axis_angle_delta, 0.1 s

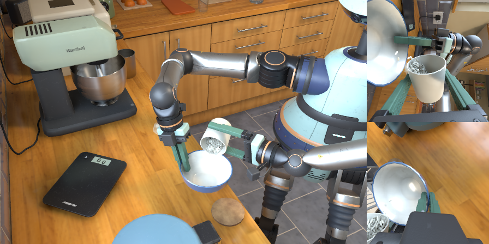R 391 -403 79, 9 29 -95, -4 -96 -29, 6. L 333 -335 168, -24 -97 -11, 13 -14 98, 68. Camera 998 -173 758, -73 -28 -62, -36 93 0

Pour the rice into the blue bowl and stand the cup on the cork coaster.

right position: -0.1 0.0 0.1; rotation: 1.00 0.00 0.00 0.3; gripper: 0.0
left position: 0.4 0.0 0.1; rotation: 0.03 1.00 0.00 6.5; gripper: 5.8
